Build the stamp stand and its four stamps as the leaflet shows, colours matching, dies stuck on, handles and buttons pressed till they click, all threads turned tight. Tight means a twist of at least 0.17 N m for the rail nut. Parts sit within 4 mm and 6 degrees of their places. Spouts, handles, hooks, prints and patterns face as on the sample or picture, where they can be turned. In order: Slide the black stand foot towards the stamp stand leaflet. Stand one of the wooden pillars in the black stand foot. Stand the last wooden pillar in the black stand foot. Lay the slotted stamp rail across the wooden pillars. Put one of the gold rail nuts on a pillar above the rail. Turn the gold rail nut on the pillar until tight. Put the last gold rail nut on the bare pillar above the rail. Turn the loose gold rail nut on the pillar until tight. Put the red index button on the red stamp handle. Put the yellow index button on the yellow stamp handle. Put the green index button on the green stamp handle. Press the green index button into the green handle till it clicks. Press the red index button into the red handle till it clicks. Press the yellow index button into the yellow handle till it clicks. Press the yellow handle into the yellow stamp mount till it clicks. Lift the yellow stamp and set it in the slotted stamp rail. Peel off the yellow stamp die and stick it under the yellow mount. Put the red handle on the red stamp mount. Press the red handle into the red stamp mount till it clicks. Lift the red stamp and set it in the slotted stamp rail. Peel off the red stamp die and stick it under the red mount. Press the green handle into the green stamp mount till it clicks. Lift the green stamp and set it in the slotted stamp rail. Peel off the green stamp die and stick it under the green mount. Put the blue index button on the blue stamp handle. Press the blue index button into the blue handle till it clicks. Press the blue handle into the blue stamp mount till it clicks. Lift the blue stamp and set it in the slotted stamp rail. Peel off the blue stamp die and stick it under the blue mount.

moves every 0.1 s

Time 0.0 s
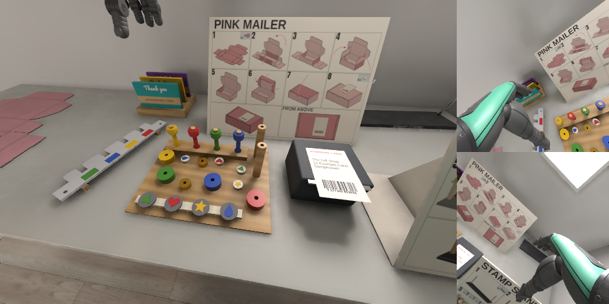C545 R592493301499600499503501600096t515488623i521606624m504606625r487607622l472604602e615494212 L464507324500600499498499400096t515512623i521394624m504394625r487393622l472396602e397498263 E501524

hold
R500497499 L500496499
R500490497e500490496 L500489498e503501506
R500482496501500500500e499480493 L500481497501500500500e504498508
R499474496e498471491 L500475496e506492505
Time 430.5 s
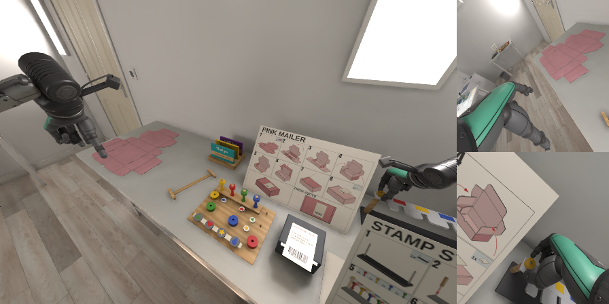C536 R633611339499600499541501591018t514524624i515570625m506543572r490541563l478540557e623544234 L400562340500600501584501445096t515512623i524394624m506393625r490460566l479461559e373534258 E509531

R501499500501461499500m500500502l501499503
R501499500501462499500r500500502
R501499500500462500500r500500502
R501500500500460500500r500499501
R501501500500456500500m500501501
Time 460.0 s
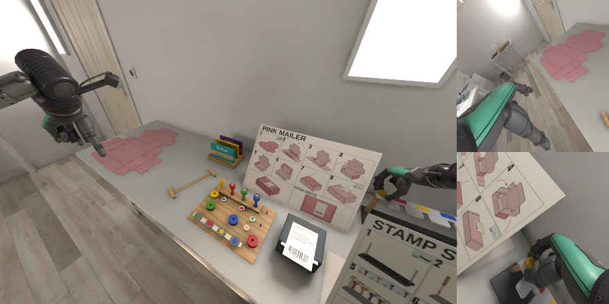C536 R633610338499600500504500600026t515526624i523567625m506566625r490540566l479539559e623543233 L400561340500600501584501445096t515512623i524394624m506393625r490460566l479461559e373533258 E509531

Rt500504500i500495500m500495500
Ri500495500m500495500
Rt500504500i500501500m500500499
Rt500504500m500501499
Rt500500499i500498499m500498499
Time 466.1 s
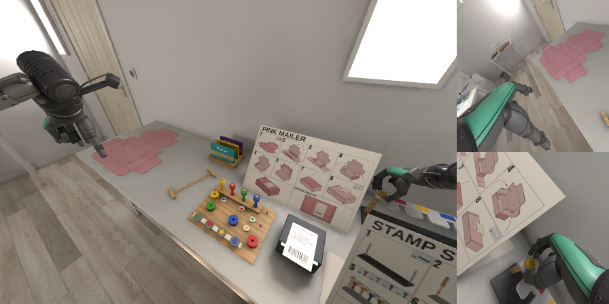C536 R633611339500600500504500600034t515522624i524572626m506571625r490540566l479539559e623544233 L400561340500600501584501445096t515512623i524394624m506393625r490460566l479461559e373533258 E509531

hold
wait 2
R501500500t500502500i500497500m500497500
Rt500504500i500494500m500495500
Rm500495500
Rt500504500i500494500m500495500
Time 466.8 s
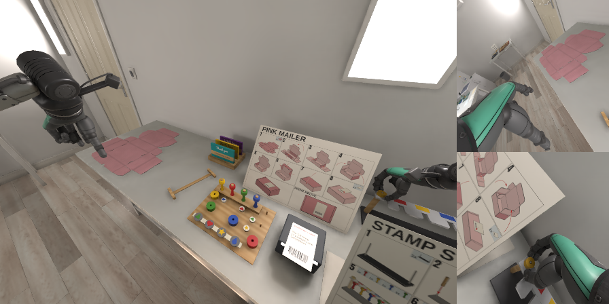C536 R633611339500600500504500600026t515526624i524567626m506566625r490540566l479539559e623544233 L400561340500600501584501445096t515512623i524394624m506393625r490460566l479461559e373533258 E509531

Rt500503500i500494500m500495500
Rt500503500i500499500m500495500
Rt500503500m500501500
Rt500504500m500501499
hold
Rt500499500i500498500
Rt501511497i499491498m500493498r500500499l500501499
Rt502524491i498485495m499487495r500500497l500501498
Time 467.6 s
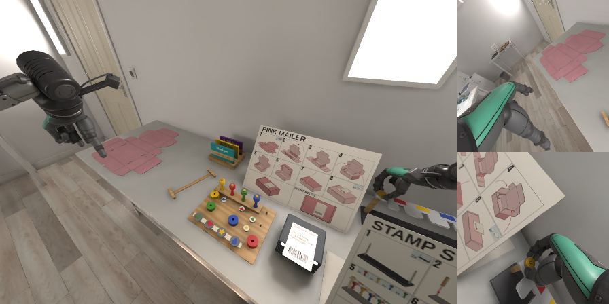C536 R633611339500600500504500600017t516532624i524564626m506564625r490540566l479539558e623544233 L400561340500600501584501445096t515512623i524394624m506393625r490460566l479461559e373533258 E509531

Rt503532486i497482493m499483493l501500497
Rm499485493r500500497l501500497
Rt504532486i497483494r500500497
Rr500500497l500500498
Rr500500497l500500498
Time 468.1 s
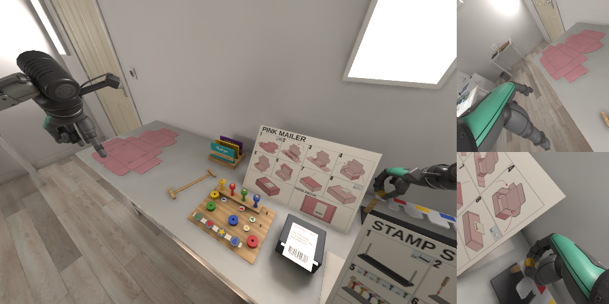C536 R633611339500600500504500600015t515533624i524563625m505563625r490540561l479539554e623544233 L400561340500600501584501445096t515512623i524394624m506393625r490460566l479461559e373533258 E509531

R501499500500501500500
R501499500500507500500m500484493r500501497l500501498
R500499500500514500500
R500499500500517500500
R500500500499518500500r499501498l500501499
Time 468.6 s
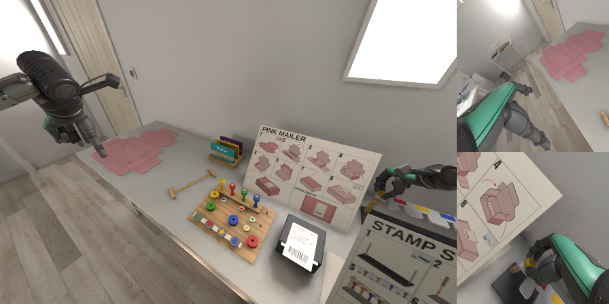C536 R633611339500600500523500597014t513533624i524562625m506563625r490541557l479540552e623543232 L400561340500600501584501445096t515512623i524394624m506393625r490460566l479461559e373533258 E509531

R500500500499518500500e499496503
R500500500500518501500
R500500500500518501500r500502499l500501499
R501499500500518500500
R501499500500518500500t509531485
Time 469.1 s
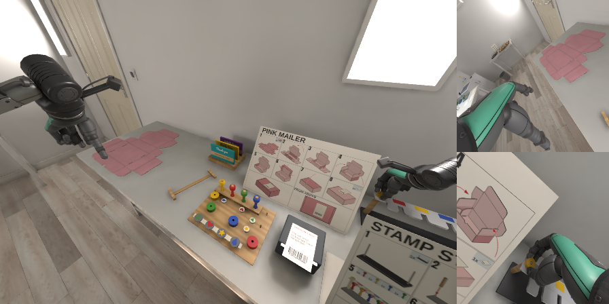C536 R633612339500600500553500585014t511533623i524561625m506563625r490543556l478542551e623544234 L400562340500600501584501445096t515512623i524394624m506393625r490460566l479461559e373534258 E509531

R501500500500518500500
R501500500500519501500t511532485
R501499500499519501500
R501500500499518500500
R501500500499517500500
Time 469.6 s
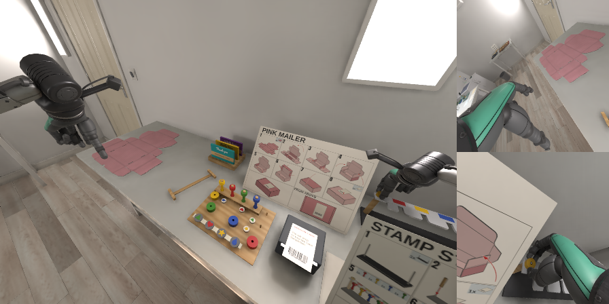C536 R633612339500600500577500564014t510533623i524561625m506563625r490543556l478542550e622545239 L400562340500600501584501445096t515512623i524394624m506393625r490460566l479461559e373534258 E509531

R501500499500511500500t513532485m499484492
hold
Rt515532485i497484493
hold
Rt512525490i497487495m499489495
Rt504509498i498496499m500496499
Rt499500500i499500500m500501500
Rt499499500i500501500m500501500
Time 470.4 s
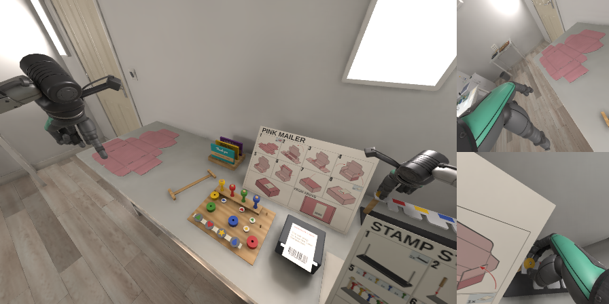C536 R633612339500600500581500559017t510531624i525563625m507563625r490543556l478542550e621545240 L400562340500600501584501445096t515512623i524394624m506393625r490460566l479461559e373534258 E509531

Rt500499500i500502500m500502500
Rt501498500i500502500m500502500
Rt502494500i500505500m500506500r500499501l500499501
Rt504490500i499507500m500508500r500499502
Rt504493500m500505500r500498506l501498505
Rr500499504l501499504
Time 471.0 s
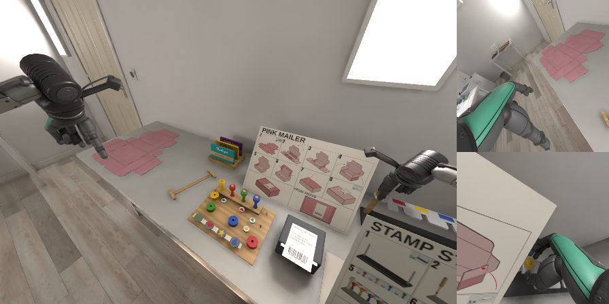C536 R633612339500600500581500559034t513522624i524570625m507571625r490542558l478541553e621545240 L400562340500600501584501445096t515512623i524394624m506393625r490460566l479461559e373534258 E509531

R500499500r500499506l501499506
R500499500500495500500t501500501r500499505
R500499500500487500500r500498503l501499503
R500500500500474500500r500500502l500500502
R500500499500463500500r500500501l500500501
